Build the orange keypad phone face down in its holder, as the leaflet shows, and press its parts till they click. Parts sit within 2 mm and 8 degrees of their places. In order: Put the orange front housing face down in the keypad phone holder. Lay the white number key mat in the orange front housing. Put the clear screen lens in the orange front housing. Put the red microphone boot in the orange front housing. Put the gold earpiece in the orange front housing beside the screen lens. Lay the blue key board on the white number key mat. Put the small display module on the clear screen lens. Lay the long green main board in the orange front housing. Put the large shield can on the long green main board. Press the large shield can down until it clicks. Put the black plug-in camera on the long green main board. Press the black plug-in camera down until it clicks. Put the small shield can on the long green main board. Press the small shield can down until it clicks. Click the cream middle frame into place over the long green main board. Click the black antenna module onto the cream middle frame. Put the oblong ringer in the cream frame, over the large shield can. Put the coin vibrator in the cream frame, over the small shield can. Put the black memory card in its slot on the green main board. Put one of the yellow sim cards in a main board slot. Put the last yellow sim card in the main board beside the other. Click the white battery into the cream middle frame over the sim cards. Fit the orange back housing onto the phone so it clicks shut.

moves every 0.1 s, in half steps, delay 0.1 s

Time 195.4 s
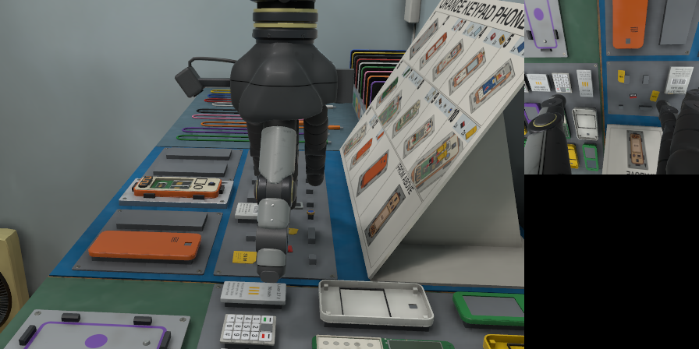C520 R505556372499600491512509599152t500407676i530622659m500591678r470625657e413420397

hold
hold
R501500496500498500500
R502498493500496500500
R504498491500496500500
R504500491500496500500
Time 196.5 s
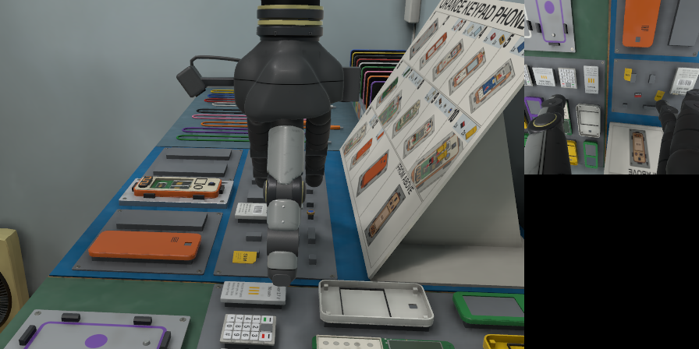C520 R506555369499600490507510599152t500407676i530622659m500590678r470625657e413421396

R504500491
R504498491498496499500
R504498491498496499500
R504498491498494501500
R504498491500494500500
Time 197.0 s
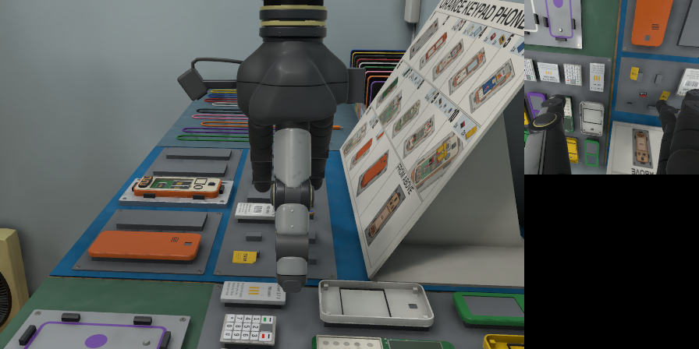C520 R507555367500599489503511599152t500407676i530622659m500590678r470625657e413422395

R504500491500496500500
R504498491500496500500
R504498491498496501500
R504498491498494501500
R502500491
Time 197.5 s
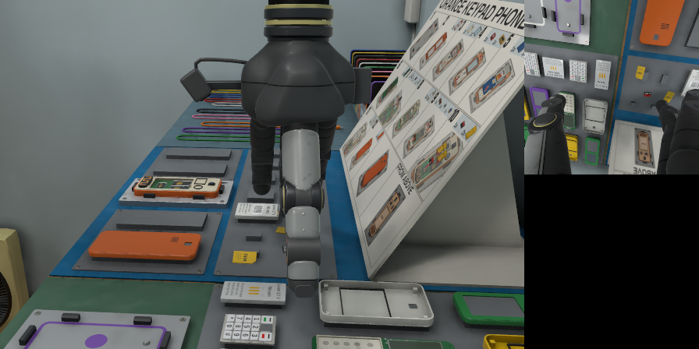C520 R508555364500599489498511599152t500407676i530622659m500590678r470625657e413424394

R502500491500496500500
R504500491499496498500
R504498491499494498500
R502498493
R502500493498496501500
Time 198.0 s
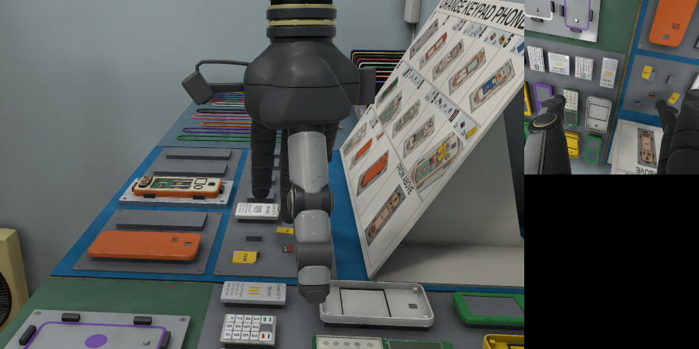C520 R509555362501599488494512599152t500407676i530622659m500590678r470625657e412425393

hold
R501500498500498500500
hold
hold
hold
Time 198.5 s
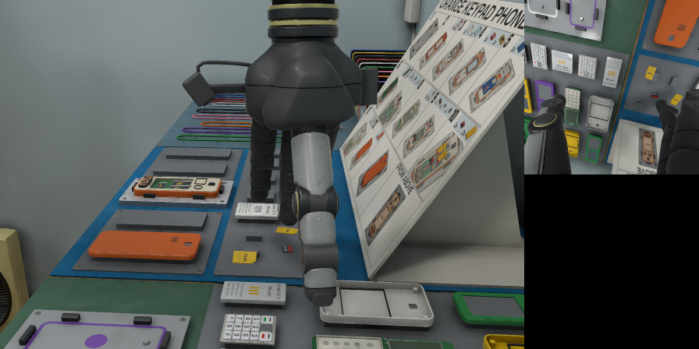C520 R509555360501599488492512599152t500407676i530622659m500590678r470625657e412425393

hold
hold
R502518499
R502534501
R502540501
R501528502
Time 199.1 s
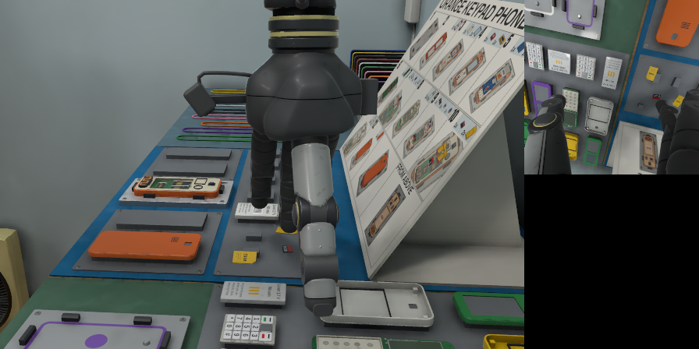C520 R509559361501599488492512599152t500407676i530622659m500590678r470625657e414429393

R498516501
R500510500
hold
hold
hold
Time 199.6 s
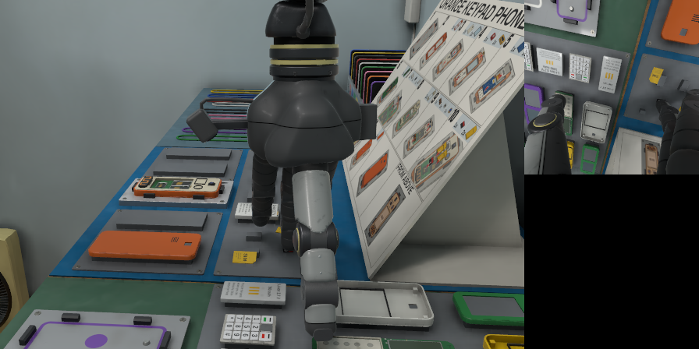C520 R510563361501599488492512599152t500407676i530622659m500591678r470625657e414431392

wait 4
R500502500498500501500
R496502499498504501500
R491500496498510501500
R482500495500520500500
R476500494500526500500
